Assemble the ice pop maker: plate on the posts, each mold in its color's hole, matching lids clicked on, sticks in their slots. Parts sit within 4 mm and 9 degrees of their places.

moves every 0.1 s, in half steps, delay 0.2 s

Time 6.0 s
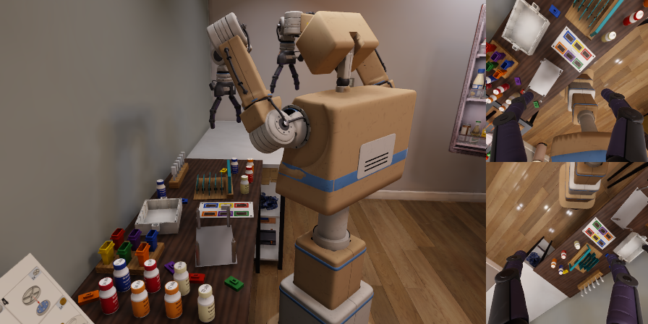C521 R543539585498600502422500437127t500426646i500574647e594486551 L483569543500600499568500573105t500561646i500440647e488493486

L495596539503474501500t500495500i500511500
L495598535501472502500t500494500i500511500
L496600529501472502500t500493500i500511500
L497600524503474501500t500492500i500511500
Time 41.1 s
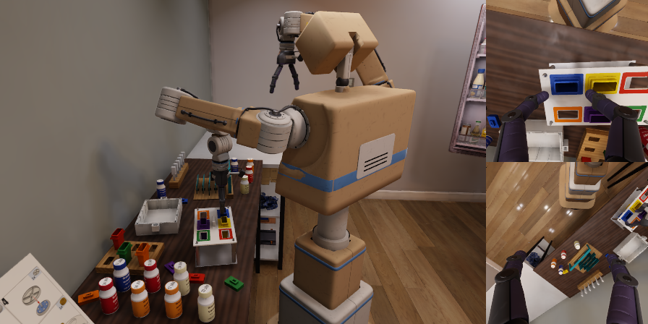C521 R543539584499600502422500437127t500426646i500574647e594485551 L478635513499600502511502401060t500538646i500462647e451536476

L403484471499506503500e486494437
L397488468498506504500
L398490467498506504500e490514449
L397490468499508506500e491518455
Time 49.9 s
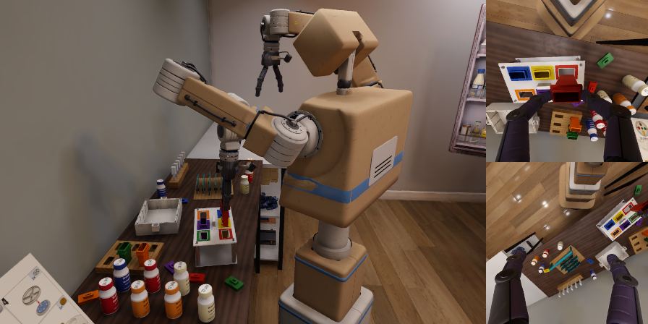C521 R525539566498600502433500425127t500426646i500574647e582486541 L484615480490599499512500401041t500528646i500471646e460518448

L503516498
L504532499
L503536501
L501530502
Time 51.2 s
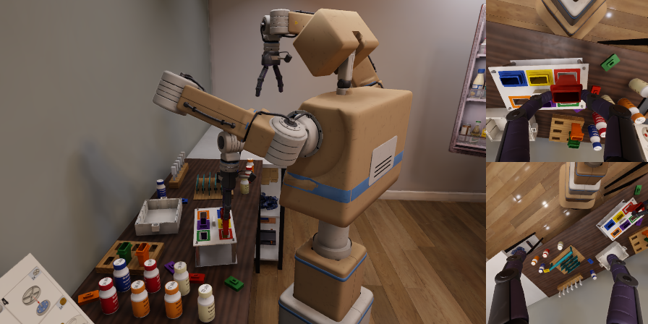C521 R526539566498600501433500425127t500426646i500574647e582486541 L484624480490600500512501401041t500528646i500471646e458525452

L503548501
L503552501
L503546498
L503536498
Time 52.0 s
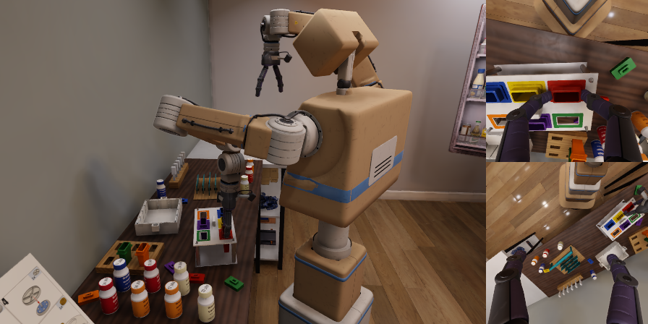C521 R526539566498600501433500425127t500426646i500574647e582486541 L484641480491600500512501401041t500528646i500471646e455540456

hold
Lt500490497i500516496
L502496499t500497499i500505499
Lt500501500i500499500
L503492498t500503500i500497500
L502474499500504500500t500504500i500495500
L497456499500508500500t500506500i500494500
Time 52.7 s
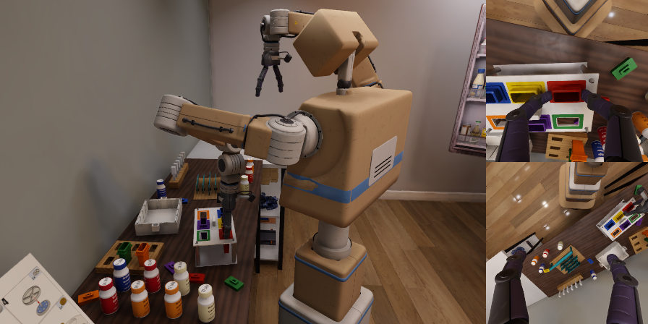C521 R526539566498600501433500425127t500426646i500574647e582486541 L484641480491600500512501401043t500530646i500470647e455540456

L483456497500516500500i500496500
L467466494499526498500
L450476490499534498500
L439482488501538497500
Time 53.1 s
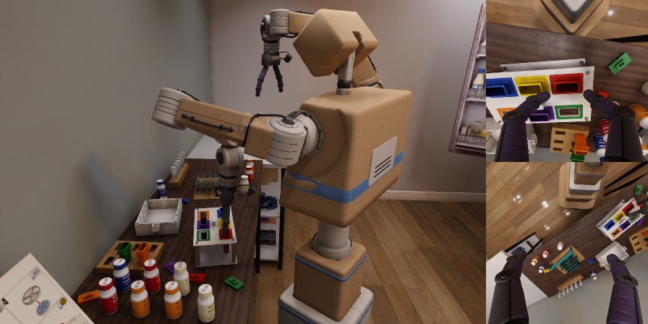C521 R526539566498600501433500425127t500426646i500574647e582486541 L482635480491600501506502400054t500535646i500464647e455534452

L436486488499538498500
L434488489500538500500
L437490489500540500500
L437492489499540498500e496516455
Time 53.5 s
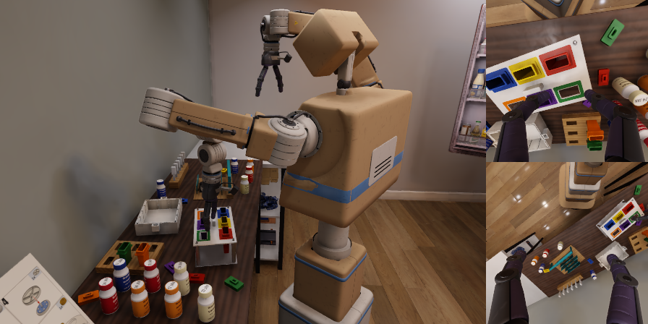C521 R525539566498600501433500425127t500426646i500574647e582486541 L470631477493600503480502402056t500536646i500464647e452532437

L437494489497540499500e496512462
L436494488498538501500
L436494490500540500500
L437494489500540500500
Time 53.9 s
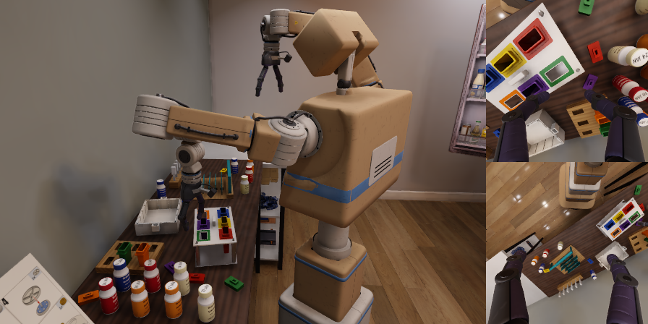C521 R525539566498600502433500425127t500426646i500574647e582486541 L456630475496600504454502411056t500536646i500464647e451534426

L437492489498540501500
L436492490498540501500e498508501
L437494489497538499500
L439494488497538499500
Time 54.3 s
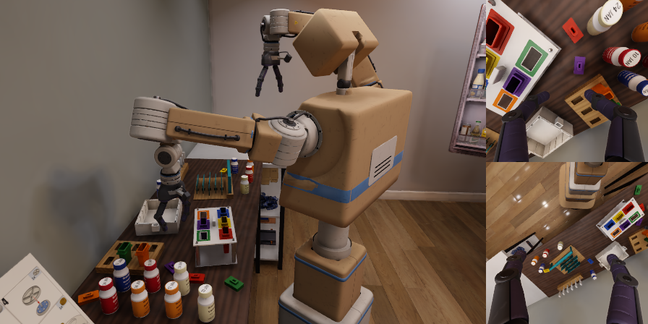C521 R525539566498600502433500425127t500426646i500574647e582485541 L442629473498600505430502428056t500536646i500464647e451535422

L437494489498540501500
L436496490499540503500e496512527
L437498489498538501500
L438502491498538501500
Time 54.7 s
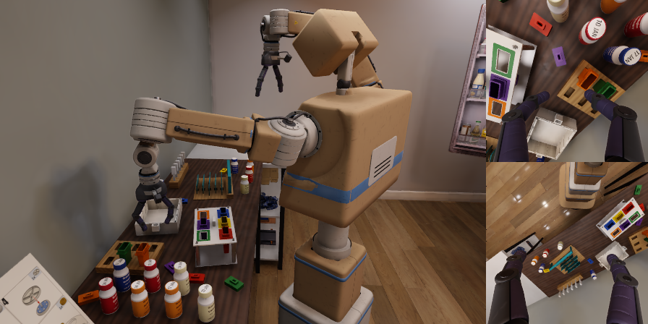C521 R525539566498600502433500425127t500426646i500574647e582486541 L427628470500600504413502451056t500536646i500464647e451536424

L438508491497540502500e497524550
L443516490497538502500e499538559
L447528490498538501500e500546565
L456538491499538503500e507558568
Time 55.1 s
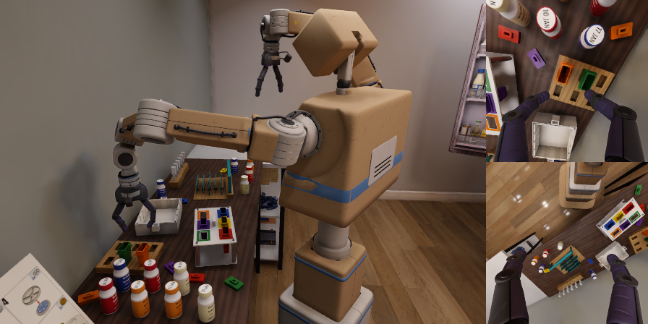C521 R525539566498600502433500425127t500426646i500574647e582486541 L413630468501600502403502477056t500536646i500464647e450539432

L472542495499534503500e509556557
L489542498498526504500
L499524498499514503500
hold
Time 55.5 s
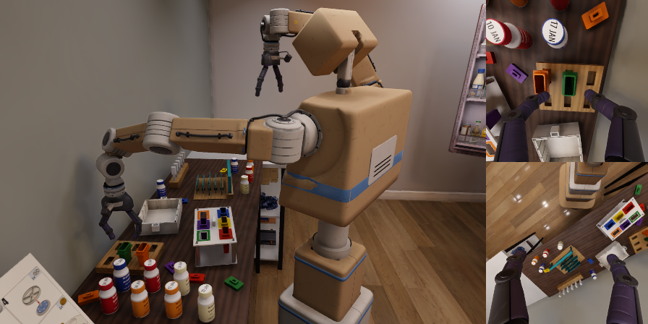C521 R525539566498600502433500426127t500426646i500574647e582485542 L404638466502600501400502504056t500536646i500464647e451549444

hold
hold
hold
hold
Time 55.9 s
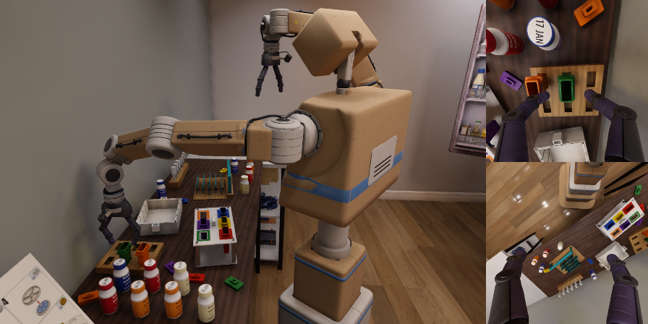C521 R525539566498600502433500425127t500426646i500574647e582485541 L403641466501600501401501510056t500536646i500464647e451552446

hold
L509496499
hold
L508496497
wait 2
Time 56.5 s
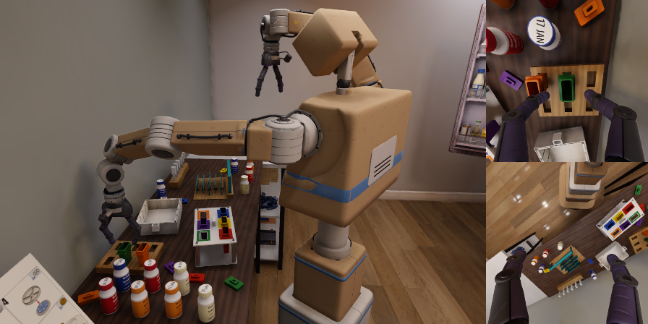C521 R525539566498600501433500425127t500426646i500574647e582485541 L403641466501600501400501510056t500536646i500464647e451552445

Lt500495500i500505500
L506500498498500501500
Lt500495500i500505500
L507500500499500503500t500495500i500505500e502514506
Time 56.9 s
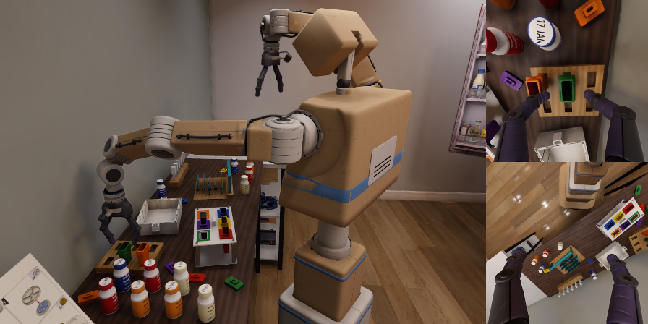C521 R525539566498600502433500425127t500426646i500574647e582485541 L403641466501600500400501510051t500534646i500466647e451551445

L507500500t500495500i500505500e502514506
L508502497t500495500i500505500e502510506
L506506498t500495500i500505500
L506512498t500495500i500505500
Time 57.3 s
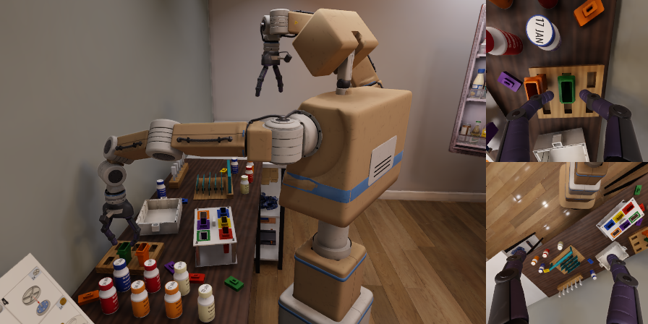C521 R525539566498600502433500425127t500426646i500574647e582485541 L403643466500600500400500510039t500527646i500472647e451553445

L506512498t500496500i500505500
L507510500t500496500i500505500
L507504500t500496500i500505500
Lt500496500i500505500
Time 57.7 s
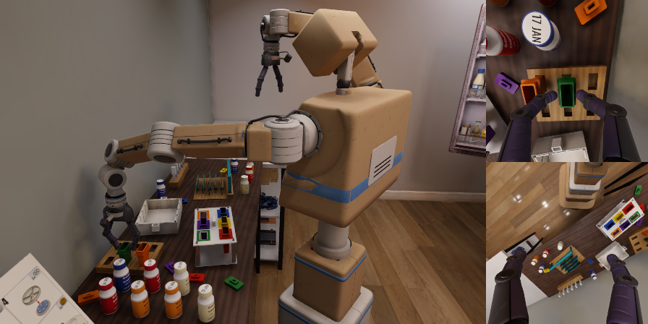C521 R525539566498600501433500425127t500426646i500574647e582485541 L403646466500600500400500510028t500522646i500478647e452555446

L506496498t500496500i500505500
L506492498t500496499i500507498
L506468498t500495498i500509497
L506438498t500492497i500512495
L512412499500496500500t500491497i500513496
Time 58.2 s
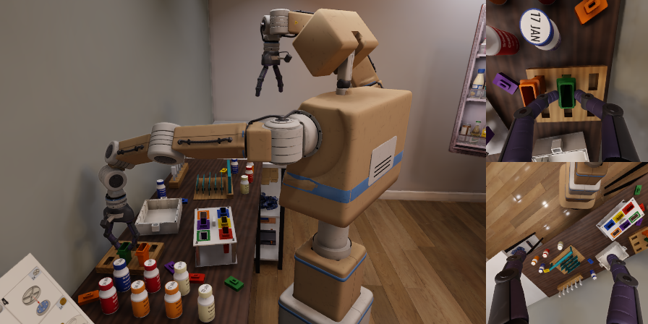C521 R526539566498600501433500425127t500426646i500574647e582485541 L403646466500600500400500510022t500519646i500481647e452556446

L520400501500494500500t500490497i500514495
L531396503500492500500i500515495
L545398506500492500500t500489496i500516494e504432466
L563414508499492498500i500518493e509432463
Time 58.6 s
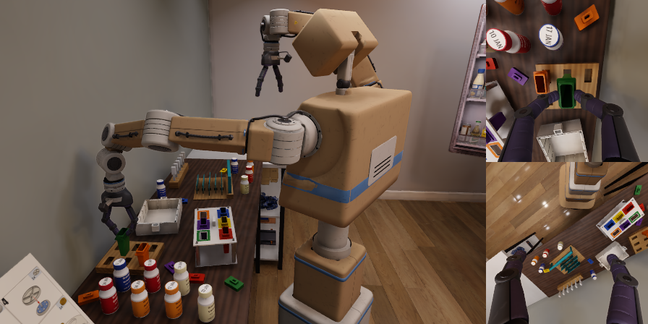C521 R525539566498600501433500425127t500426646i500574647e582485541 L404630466499600500400499508020t500518646i500482647e450544441

L580430511499492498500t500488495i500519493e512436461
L597452515499492498500t500487495i500520492e513450462
L606472518499492498500e513462469
L608490517501492497500e508478480
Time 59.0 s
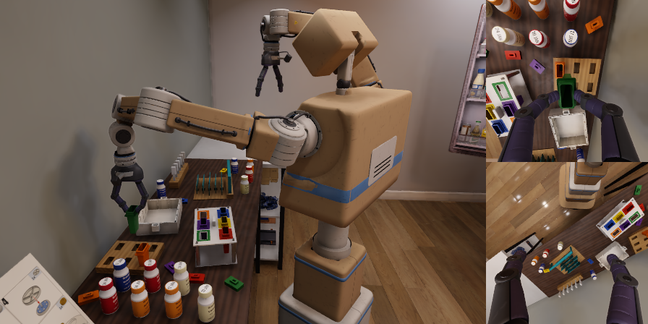C521 R525539566498600501433500425127t500426646i500574647e582485541 L415612468499600500400499502019t500518646i500482646e452530430

L610500520501492497500
L610506520499492496500
L607510519499494496500
L602518518501494497500
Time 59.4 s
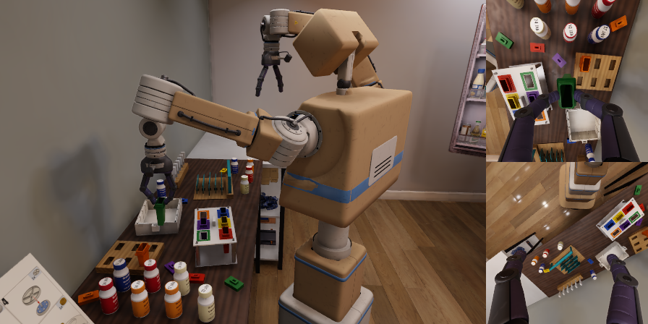C521 R526539566498600501433500425127t500426646i500574647e582486541 L437609472498600500400498496019t500518646i500482646e454524423

L593524517501494497500
L577532513501494497500
L559540509501494497500
L538544506
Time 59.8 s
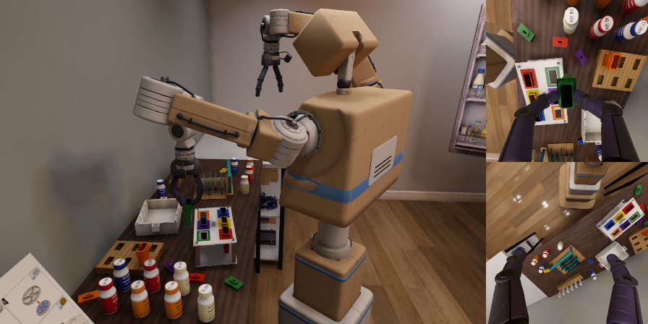C521 R526539566498600501433500425127t500426646i500574647e582486541 L457613476499600500400499492019t500518646i500482646e454525426

L521542503499496498500
L510526501
hold
hold
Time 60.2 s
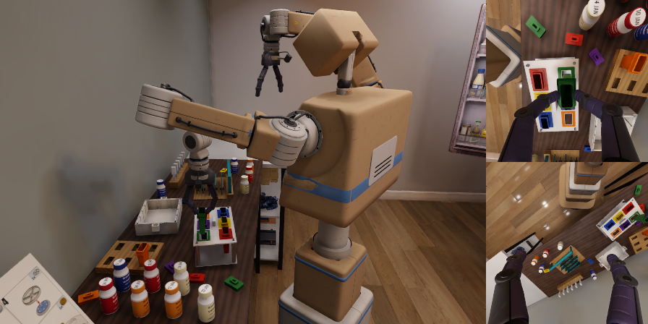C521 R525539566498600501433500425127t500426646i500574647e582486541 L465622478500600500401500488019t500518646i500482646e452530432

hold
hold
hold
L501498502
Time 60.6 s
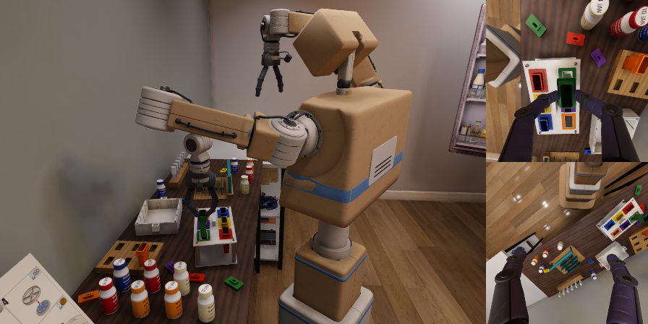C521 R526539566498600502433500425127t500426646i500574647e582486541 L465623477500600500401500488019t500518646i500482646e452531432

hold
hold
L503496501
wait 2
L502502499502500499500
L500510500502502496500
L502524499e498512504
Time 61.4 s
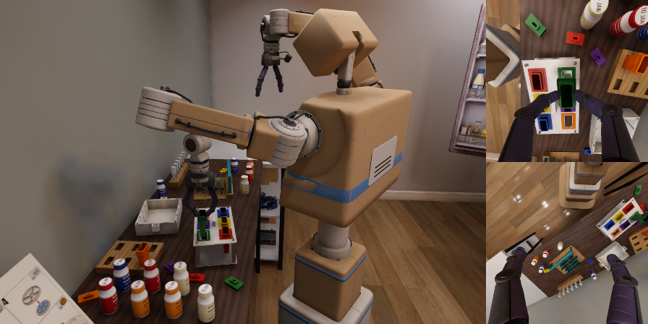C521 R525539566498600501433500425127t500426646i500574647e582486541 L465623478500600500401500488019t500518646i500482646e452531432

L503536501
L504546499500500500500
L504552499
L503548501
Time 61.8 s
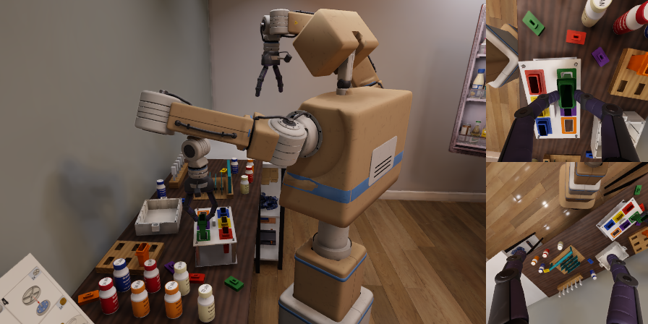C521 R525539566498600502433500425127t500426646i500574647e582486541 L465629478502600500401502489019t500518646i500482646e451534432

L503536501
L504524499
L503514498
L503504501
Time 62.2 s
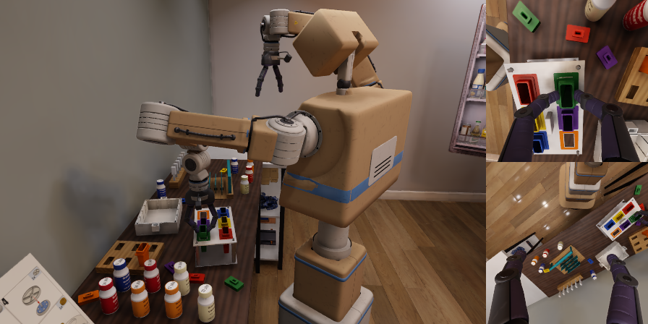C521 R525539566498600501433500425127t500426646i500574647e582486541 L465639478502600500401502489019t500518646i500482646e450540435

hold
hold
hold
hold
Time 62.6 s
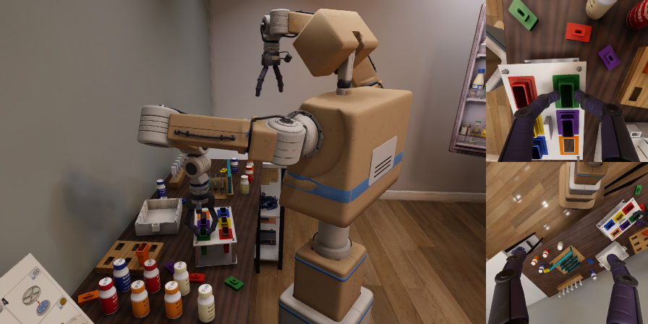C521 R526539566498600501433500425127t500426646i500574647e582486541 L465641478502600500401502489019t500517646i500482646e450542435

Lt500493498i500510497
L504496499t500501500i500501500
Lt500502500i500498500
L502492499t500504500i500496500
L502474499t500508500i500491500
L497456499t500508500
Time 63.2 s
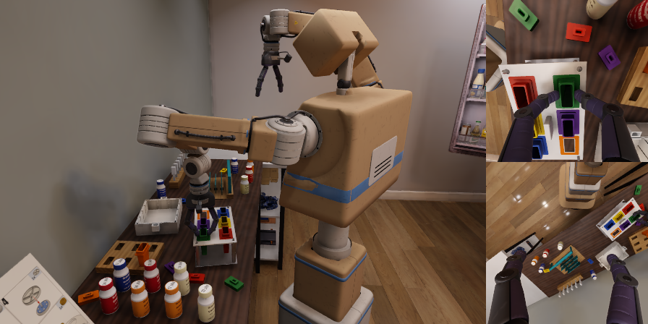C521 R525539566498600501433500425127t500426646i500574647e582486541 L465641478502600500401502489022t500519646i500481647e450542435

L485454496500502500500t500505500i500495500
L470464491500506500500
L448472484498508501500
L432478481498508501500e502484474
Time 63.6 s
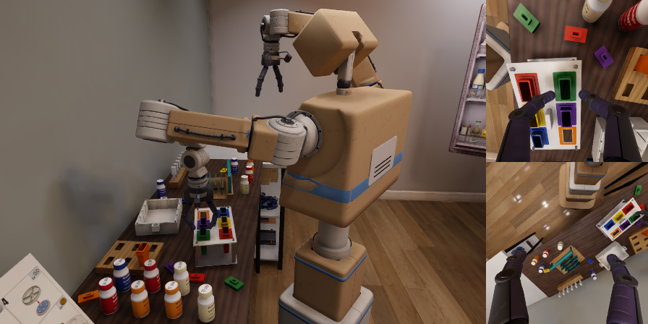C521 R526539566498600501433500425127t500426646i500574647e582486541 L463635477502600501401502489038t500528646i500473647e450538432

L418480478501510502500e503488476
L410484474501510502500e502496477
L406490472499510503500e501498490
L406494474499512503500e498508501
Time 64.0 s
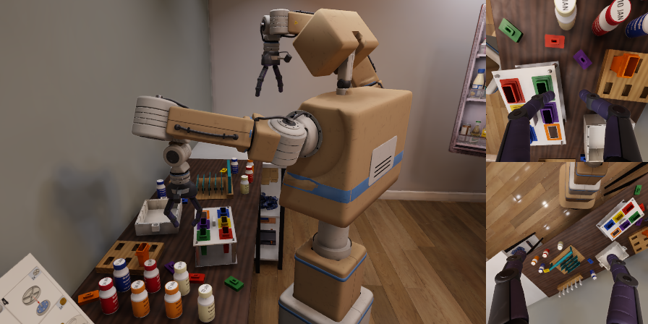C521 R525539566498600502433500425127t500426646i500574647e582486541 L449630474502600501400502496039t500528646i500473647e451535426

L414504476499512503500e496522508
L422516478499510503500
L438530484501508504500
L458540487501508504500e496534522
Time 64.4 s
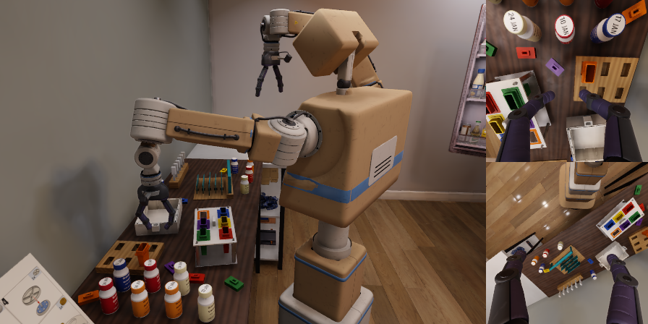C521 R525539566498600501433500425127t500426646i500574647e582486541 L429630468502600501400502504039t500528646i500473647e451537424

L478544493499506503500e495538518
L492540496499504503500
L499524498
hold
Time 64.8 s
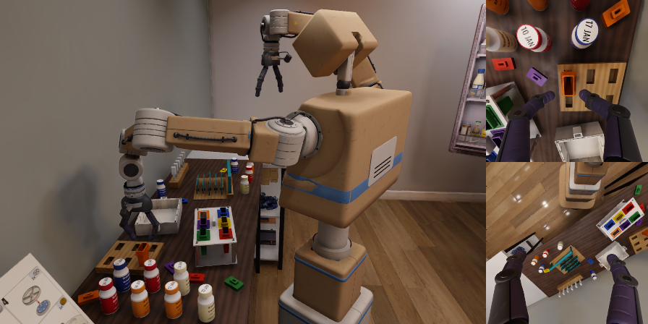C521 R525539566498600502433500425127t500426646i500574647e582486541 L418638465501600501400501509039t500528646i500473647e450543427

hold
hold
hold
L506508501t500494500i500506500
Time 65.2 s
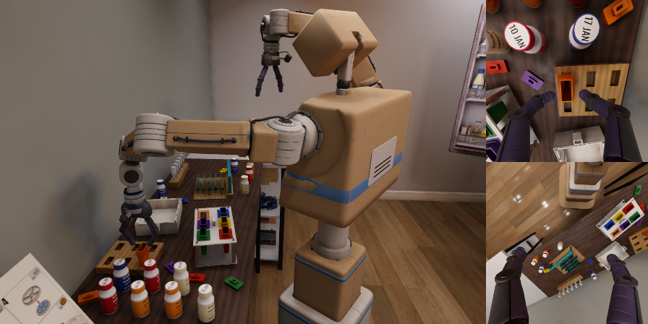C521 R526539566498600501433500425127t500426646i500574647e582486541 L418641465500600501401500510039t500528646i500473647e449545428

L506520501
L506522501t500494500i500506500
L503514501t500494500i500506500
Lt500494500i500506500
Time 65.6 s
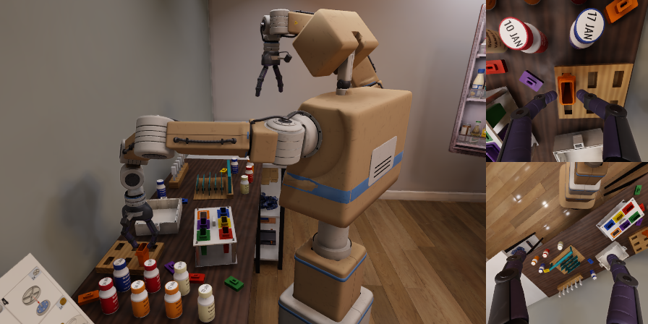C521 R525539566498600501433500425127t500426646i500574647e582486541 L418645465500600500401500510029t500523646i500477647e449547429

Lt500494500i500506500
Lt500497499i500506498
L504494499t500494497i500511496
L504470499t500493497i500513495
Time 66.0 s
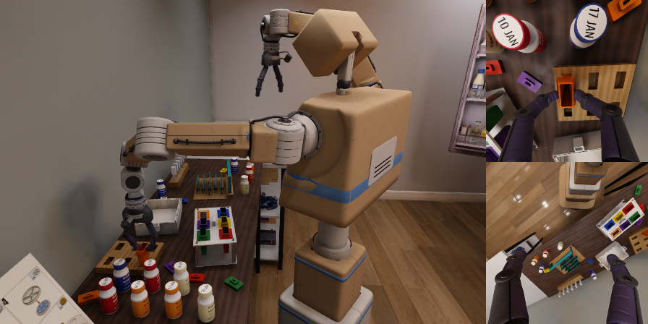C521 R526539566498600501433500425127t500426646i500574647e582486541 L418646465500600501401500510021t500518647i500480648e449548429

L503438501t500489496i500515495
L507410503500498500500t500488496i500516494
L513396508499494498500i500517494
L521396517499492498500t500487495i500518493
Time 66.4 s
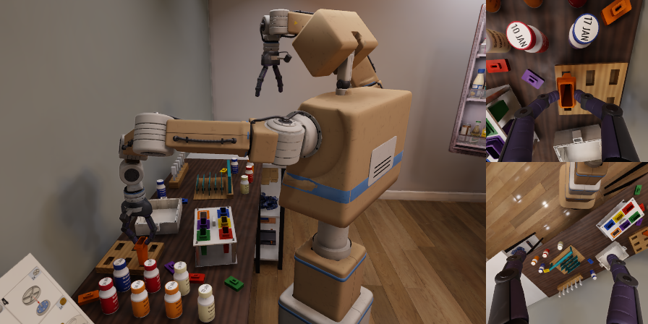C521 R525539566498600501433500425127t500426646i500574647e582486541 L418638465500600501400500510019t500518646i500482647e449545427

L532400529499492498500i500520492e510446515
L545412545498492501500t500486495i500521492e513440527
L555430557498492501500e515444540
L566454566499494498500e514460549
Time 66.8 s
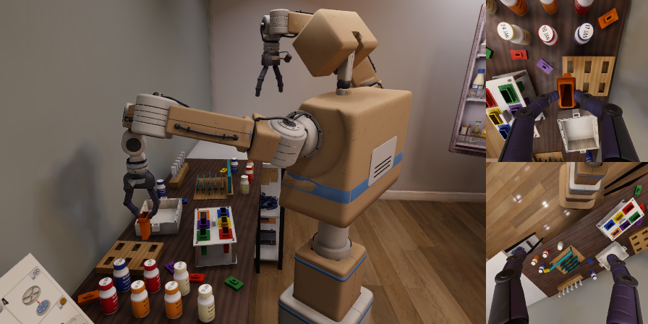C521 R525539566498600501433500425127t500426646i500574647e582486541 L422617470500600501400500504019t500517646i500482647e451534426

L574474573499494498500e511476553
L576490577502492499500e509492559
L577498578502492499500e513492566
L577504578502492499500e518490573
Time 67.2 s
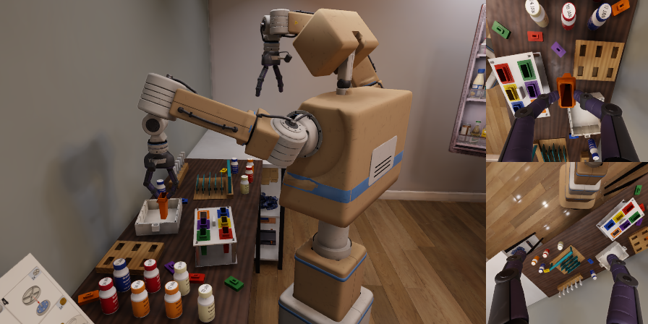C521 R526539566498600501433500425127t500426646i500574647e582486541 L436609484499600500400499499019t500517646i500482647e454524434

L576508577500494500500e519498574
L571516573500494500500e519510574
L564524566501494497500e519518567
L553532554502494499500
